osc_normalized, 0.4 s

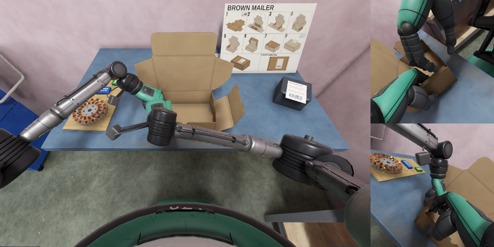R 395 100 912, 18 7 -98, 95 24 19, 39, tips 15 20 124, 21 74 125, 4 74 125, -12 75 122, -27 77 109. L 476 118 847, 0 1 -100, 8 100 1, 4, tips 15 -39 123, 22 -58 125, 5 -57 124, -12 -56 120, -27 -57 109. Base. Head 0 52. Camera 104 -1 1335, 56 0 -83, 0 -100 0

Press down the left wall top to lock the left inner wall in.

[0.002, -0.004, -0.001, 0.000, 0.000, 0.000, 0.17, 0.000, 0.000, 0.000, 0.000, 0.000, 0.000, 0.000, 0.000, 0.000, 0.000, 0.000, 0.000, 0.000, 0.000, 0.000, 0.000, 0.000, 0.000, 0.000, 0.000, 0.000, 1.00, -0.001, 0.081, 0.037, 0.001, -0.063, 0.029, -0.001, -0.028, 0.016, 0.001, -0.034, 0.017, 0.000, 0.000, 0.000, 0.000, 0.000, 0.000, 0.000, 0.000]
